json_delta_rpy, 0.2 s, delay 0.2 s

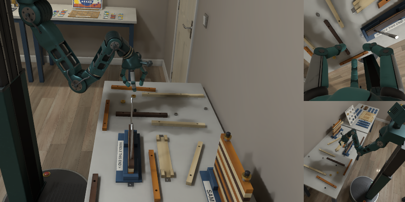R 502 -12 251, 14 2 -99, -81 -57 -12, 49, tips 0 -33 152, 29 17 152, -28 16 152. Base. Camera 606 -1209 864, -1 87 -50, 100 5 6

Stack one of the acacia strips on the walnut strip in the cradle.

{"arm": {"position": {"x": -0.1, "y": 35.8, "z": -39.8}, "rotation": {"roll": -0.7, "pitch": 2.5, "yaw": 6.2}, "grip": 0.34}}
